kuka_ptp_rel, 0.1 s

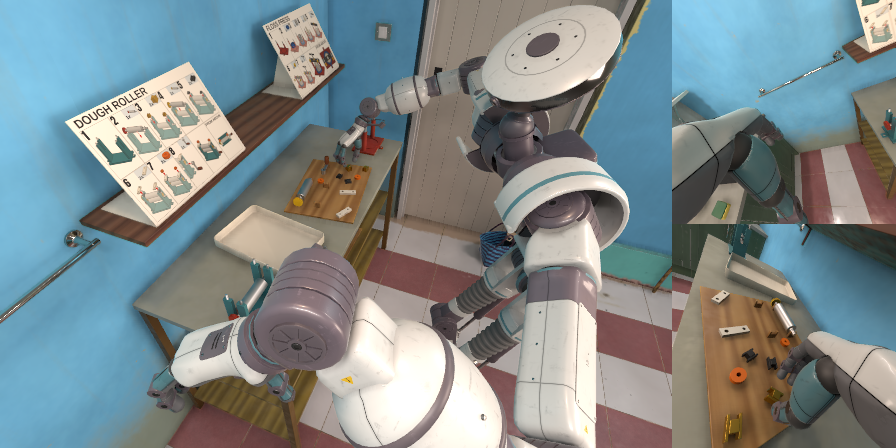R joints 119 103 -120 93 122 -41 -60, 471 -700 864, 0 0 -100, 86 51 0, 39, tips 21 28 153, 34 87 155, 9 88 154. L joints 75 67 -10 99 69 -100 13, 657 564 1295, 0 0 -100, -100 0 0, 119, tips 21 14 152, 30 -130 154, 6 -130 154. Torso joints 486. Base. Camera 516 785 1796, 1 -75 -67, -100 -1 0

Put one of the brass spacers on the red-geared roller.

R: PTP_REL {A1 0.00, A2 -0.06, A3 -0.06, A4 -0.10, A5 0.11, A6 0.01, A7 -0.09}
R: GRIP(38.3)
L: PTP_REL {A1 0.09, A2 -0.06, A3 -0.08, A4 -0.01, A5 -0.06, A6 -0.04, A7 0.02}
